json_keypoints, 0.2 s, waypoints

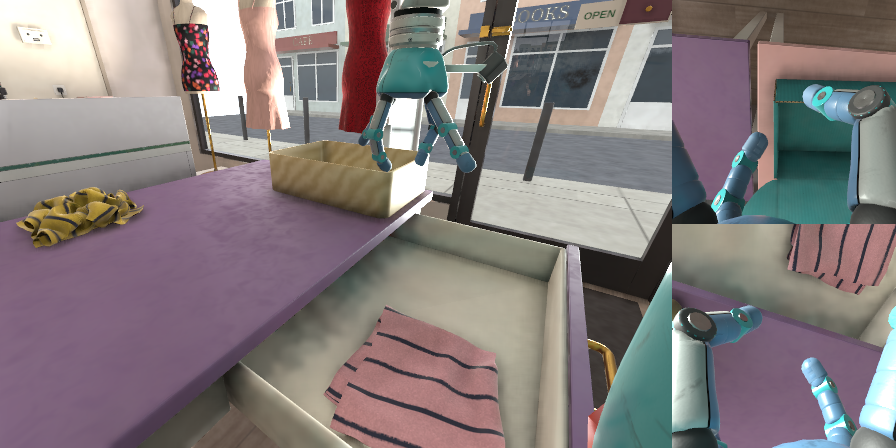R 352 -403 960, -1 0 -100, 26 96 0, 45, tips 0 -29 123, 97 0 108, 0 29 123, -96 0 109. L 277 269 1108, 1 1 -100, -86 51 -1, 40, tips 0 27 123, 95 0 109, 0 -27 123, -96 0 108. Base. Head -45 25. Camera 142 -65 1046, 64 -64 -42, -71 -71 0
{"right": {"points": [353.2, -403.8, 1080.1, 343.8, -434.5, 960.0, 360.9, -372.1, 960.1], "thumb": [0.0, -29.2, 123.1], "index": [96.6, 0.0, 108.3], "middle": [0.0, 28.9, 123.2], "ring": [-96.2, 0.0, 108.6]}, "left": {"points": [275.5, 268.0, 1227.6, 251.0, 284.1, 1107.4, 302.9, 253.4, 1107.9], "thumb": [0.0, 26.8, 123.0], "index": [94.8, 0.0, 109.1], "middle": [0.0, -26.9, 123.3], "ring": [-96.1, 0.0, 108.3]}, "base": [0.0, 0.0, 0.000], "head": [-0.784, 0.437]}

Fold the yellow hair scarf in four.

{"right": {"points": [358.9, -400.4, 1080.3, 347.8, -430.5, 960.2, 368.0, -369.2, 960.3], "thumb": [0.0, -29.0, 123.2], "index": [96.6, 0.0, 108.1], "middle": [0.0, 28.6, 123.0], "ring": [-95.8, 0.0, 109.2]}, "left": {"points": [271.4, 268.2, 1230.8, 246.8, 284.3, 1110.6, 298.3, 253.8, 1110.9], "thumb": [0.0, 26.3, 123.0], "index": [94.5, 0.0, 109.4], "ring": [-96.4, 0.0, 108.0]}, "head": [-0.782, 0.437]}
